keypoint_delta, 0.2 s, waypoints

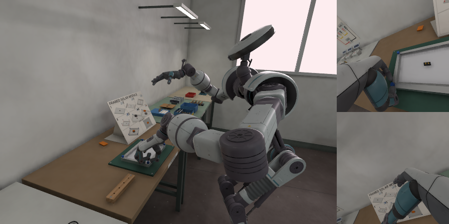R -44 220 1415, -49 43 -76, -81 9 58, 119, tips 21 -14 152, 30 130 154, 6 130 155. L -82 554 859, 4 100 1, 98 -4 20, 9, tips 24 -37 133, 26 -80 135, 9 -54 87. Camera 1385, 1 30 95, 100 -4 0

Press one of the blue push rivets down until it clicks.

L495491500t501500500i500500500m500500505
